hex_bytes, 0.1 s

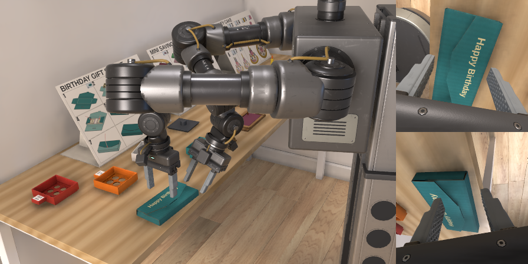R -31 686 1082, -45 88 -13, 77 31 -57, 51. L -124 662 1025, 2 100 -1, -80 2 59, 73. Base. Camera 736, -2 43 90, 100 4 0

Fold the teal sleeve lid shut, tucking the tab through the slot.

81180583D8137F58018F47AF82E85480480A800566800800800
